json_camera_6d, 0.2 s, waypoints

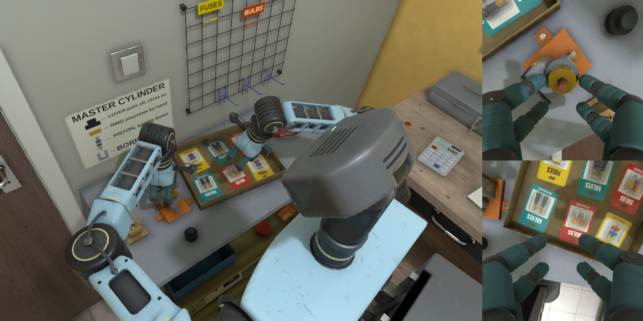R 2 -6 1017, -30 45 84, 65 -55 53, 34, tips 18 -25 131, 19 25 131, -19 25 131, -19 -25 131. L -213 89 1005, -8 64 77, -3 77 -64, 34, tips 18 25 131, 19 -25 131, -19 -25 131, -19 25 131. Base. Camera 933, 8 -64 -76
{"right": {"position": [0.002, -0.006, 1.017], "rotation": [-0.701, -0.700, 0.131, 0.648, -0.550, 0.526], "gripper": 0.034, "thumb": [0.018, -0.025, 0.131], "index": [0.019, 0.025, 0.131], "middle": [-0.019, 0.025, 0.131], "ring": [-0.019, -0.025, 0.131]}, "left": {"position": [-0.213, 0.089, 1.005], "rotation": [0.996, 0.075, 0.040, -0.032, 0.766, -0.642], "gripper": 0.034, "thumb": [0.018, 0.025, 0.131], "index": [0.019, -0.025, 0.131], "middle": [-0.019, -0.025, 0.131], "ring": [-0.019, 0.025, 0.131]}, "base": [0.000, 0.000, 0.000]}

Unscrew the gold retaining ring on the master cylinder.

{"right": {"position": [0.002, -0.006, 1.017], "rotation": [-0.701, -0.701, 0.131, 0.648, -0.550, 0.526], "gripper": 0.033, "thumb": [0.018, -0.026, 0.131], "index": [0.019, 0.025, 0.131], "middle": [-0.019, 0.025, 0.131], "ring": [-0.019, -0.025, 0.131]}, "left": {"position": [-0.212, 0.090, 1.005], "rotation": [0.997, 0.068, 0.045, -0.023, 0.766, -0.643], "gripper": 0.025, "thumb": [0.019, 0.020, 0.131], "index": [0.019, -0.015, 0.131], "middle": [-0.019, -0.020, 0.131], "ring": [-0.019, 0.020, 0.131]}, "base": [0.000, 0.000, 0.000]}
